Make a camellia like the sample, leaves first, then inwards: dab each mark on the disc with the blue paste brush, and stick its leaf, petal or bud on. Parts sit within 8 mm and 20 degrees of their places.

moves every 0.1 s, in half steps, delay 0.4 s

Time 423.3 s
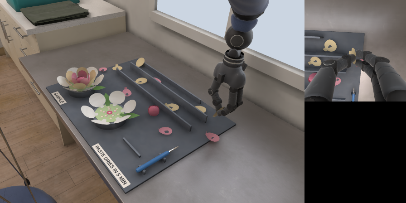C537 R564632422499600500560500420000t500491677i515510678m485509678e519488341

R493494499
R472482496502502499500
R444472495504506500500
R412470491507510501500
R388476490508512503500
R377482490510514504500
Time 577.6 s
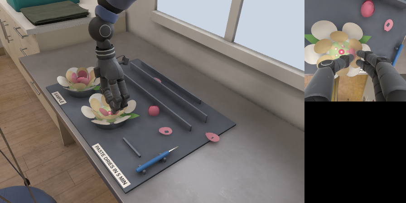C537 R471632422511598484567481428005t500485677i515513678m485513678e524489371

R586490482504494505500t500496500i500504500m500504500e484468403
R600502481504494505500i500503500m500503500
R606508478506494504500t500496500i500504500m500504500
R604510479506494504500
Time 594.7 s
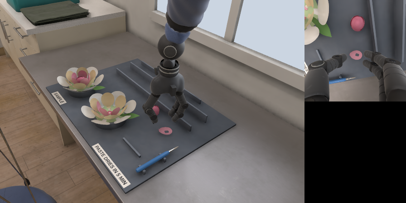C537 R514638415498600502593501536046t500465677i515534678m485534678e516482330

R497498499
hold
hold
R494502496500494500500
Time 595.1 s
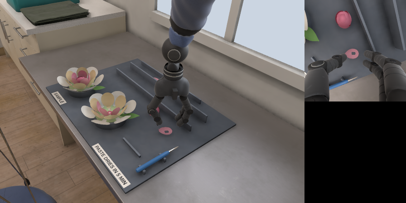C537 R518641414500600500599500514047t500464677i515534678m485534678e517483332

R492510490500490500500
R493516492500492500500e504500509
R495520498
R496518500
R492516497
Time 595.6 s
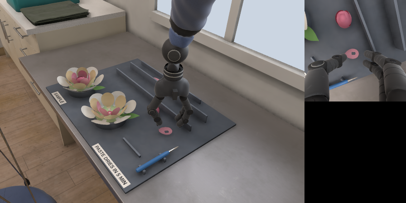C537 R518641414500600500599500515047t500464677i515534678m485534678e517483332

R490510497
R488508498
R488506498
R489502500t500503500i500497500m500498500
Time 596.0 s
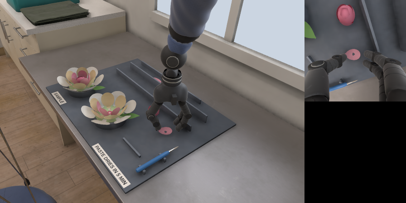C537 R517646413500600500598500519047t500464677i515534678m485534678e518484335

R491500499t500503499i500498499m500497499
R490498497t500503500i500497500m500496500
R488498496t500504500i500496500m500495500
R488496498t500504500m500495500
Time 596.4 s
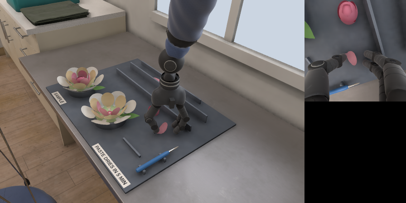C537 R516648413500600500598500519047t500464677i515534678m485534678e518485336

R488496498t500505500i500496500m500495500
R490496497t500505500i500496500m500495500
R493490499t500504500i500496500m500495500
R496484500t500504500i500496500m500495500
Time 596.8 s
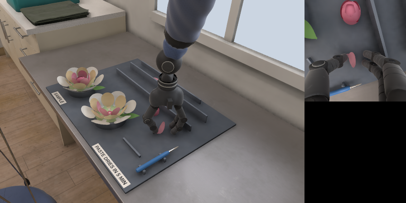C537 R514649412500600500598500519040t500468676i515531678m485530678e518485335

R496480500t500504500i500496500m500495500
R493482499t500504500i500496500m500495500
R493482499t500504500i500496500m500495500
R494482500t500504500i500496500m500495500
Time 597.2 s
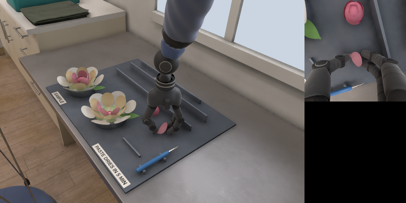C537 R513648412500600500598500519029t500474676i515526678m485524678e518485335

R494484500t500504500i500496500m500496500
R495486498t500504500i500496500m500495500
R496488500t500504500i500496500m500495500
R497490499t500504500i500496500m500495500
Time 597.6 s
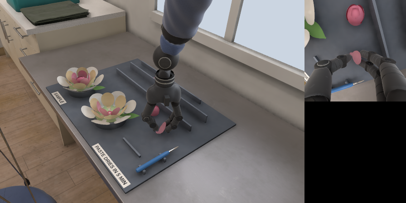C537 R512645412500600500598500519019t500479676i515522678m485518678e517484333

Rt500504500i500496500m500495500
R497496499t500504500i500496500m500495500
Rt500504500i500496500
Rt500504500i500496500
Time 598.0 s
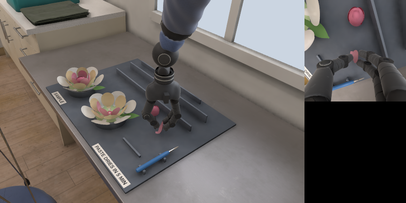C537 R511643412500600500598500519009t500483676i515517678m485513678e517483331

Rt500504500i500496500
R498494501t500499500i500496500
R498492501t500501500i500499500m500498499
R497488499t500503498i500499499m500496498
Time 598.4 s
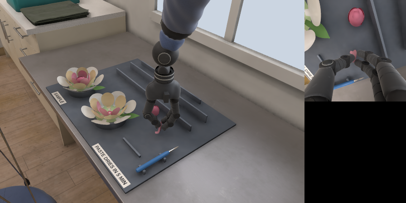C537 R511642412500600500598500519000t500488676i515513678m485508678e516483331

R497484499i500500499
R497478499m500497499
R497472499t500503499
R497464499i500498499
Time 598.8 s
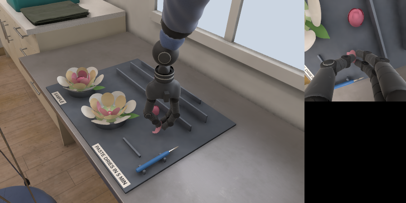C537 R511642412500600500598500519000t500489677i515510678m485508679e516483331

R496462500
R497474499
hold
R498498501
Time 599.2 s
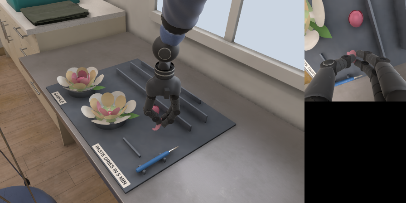C537 R511638412500600500598500519000t500490676i515511678m485507678e516481329

hold
R494494500500498500500
R483476505502488499500
R467458515504474500500
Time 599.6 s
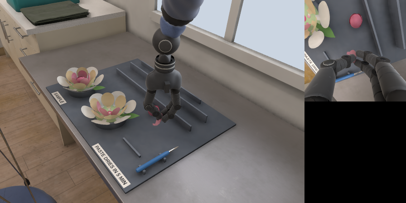C537 R511633412500600500598500519000t500490676i515510677m485507678e515480326

R443452530509454501500
R422456543511436500500
R411466547513428499500
R412478549514426497500e506498510
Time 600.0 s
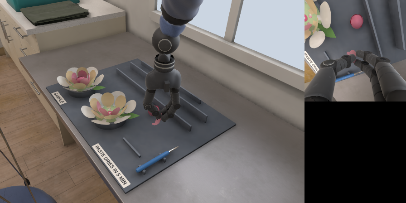C537 R510631412500600500598500522000t500490676i515510677m485507678e514480325

R412486549516426496500
R412492549517426495500
R410502545517428493500
R412510544516430491500
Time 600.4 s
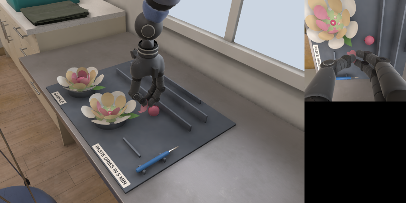C537 R496623420498600507580497560000t500490676i515510677m485507678e514479324

R422522541515438489500
R436534535513448490500e512522540
R459536521509466494500
R478532509506484498500
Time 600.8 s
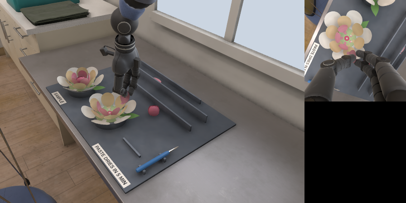C537 R477622431496598517537485592000t500490676i515510677m485507678e516480330

R489520500503494501500
R497508499
hold
hold
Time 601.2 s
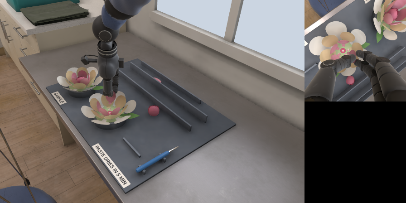C537 R464628438494597524500476597000t500490676i515510677m485507678e519485339

R497498499
hold
hold
hold
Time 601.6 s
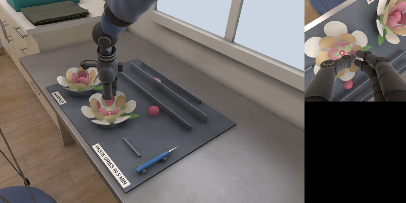C537 R463631438493597525497475597000t500490676i515510677m485507678e519487340

R498502501502498499500i500499500
R501508502502496499500
R501510502502496499500t500502499
R499510503
R498508501
R497504499i500499500
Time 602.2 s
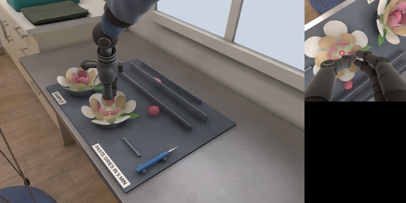C537 R463632438493597525496475597000t500490676i515511678m485507678e519487340

Rm500498499
hold
hold
R498500501
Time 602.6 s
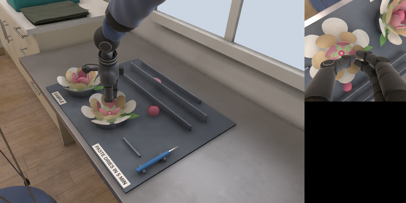C537 R464635439493596526495474596000t500490676i515511678m485507678e519488341

R496502502
hold
hold
R497498499
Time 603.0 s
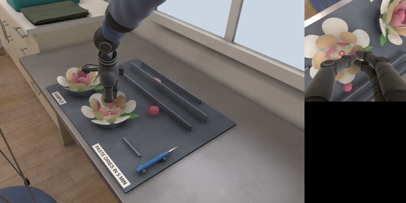C537 R464635439493596526495474596000t500490676i515511678m485507678e519488341

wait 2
R497496499500498500500
R497496499500496500500
R498496501500496500500
R498498501
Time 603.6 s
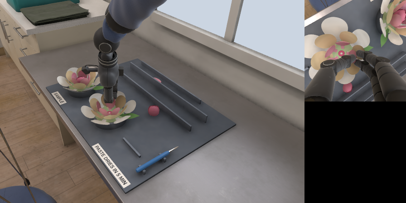C537 R464635439493596526495474596000t500490676i515511678m485507678e519488341

hold
hold
hold
hold
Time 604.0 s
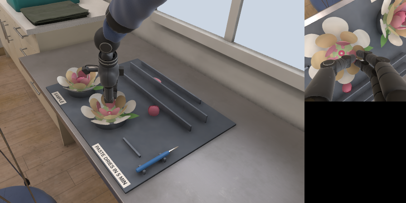C537 R464635439492596526493474596000t500490676i515511678m485507678e519488341

R496496500
hold
Rt500501500m500499500
Ri500499500
Rt500499500i500501500m500501500
Rt500498500i500502500m500502500
Rt500497500i500504500m500503500
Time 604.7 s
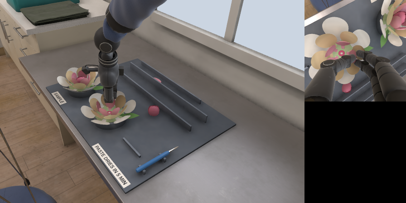C537 R464635439492596525493474596000t500490676i515511678m485507678e519488341

Ri500503500
Rt500498500i500501500m500504500
Ri500499500
Rt500499500
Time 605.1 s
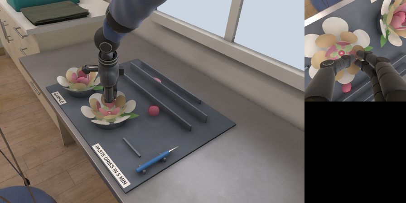C537 R464635439492596525493474596000t500489676i515512678m485508678e519488341

hold
Rm500501500
hold
hold
R497494499
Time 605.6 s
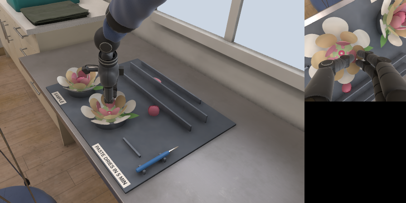C537 R464635439492596525493474596004t500486677i515513678m485513678e519488341

R497492499
R496488500
R496486500
R495482498
R493476499t500496500i500504500m500504500
R489464500
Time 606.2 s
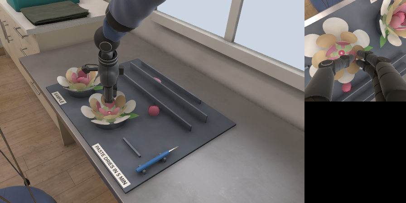C537 R464634439492596526493474596005t500486677i515513678m485513678e519488341

R493458503
R512464525499494498500t500497500i500503500m500503500e506482509
R534476551498486496500t500496500i500504500m500504500
R553492576498480496500t500496500i500504500m500504500
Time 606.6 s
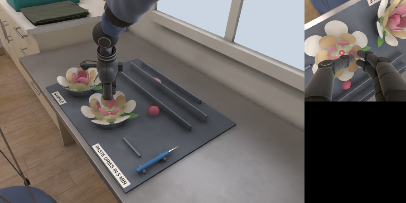C537 R463630439492596526493474596008t500484677i515515678m485515678e519487339

R560504584497476497500t500497500i500503500m500504500
R564508588498476496500t500496500i500504500m500504500
R563510586498476494500t500496500m500504500e516500582
R563512585498476494500t500495500i500505500m500504500e514500587
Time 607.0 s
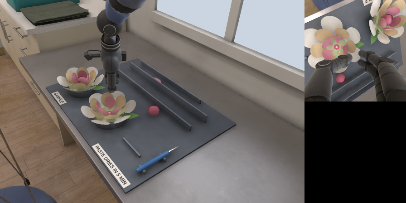C537 R467624446492597525486474596017t500480677i515519678m485519678e520484342

R563512586498476496500m500503500e511502584
R563516585498476496500t500496500i500504500m500504500e507508581
R563516586500476496500t500497500i500504500m500504500e504508585
R563520586500478496500t500496500i500505500m500505500e501510588
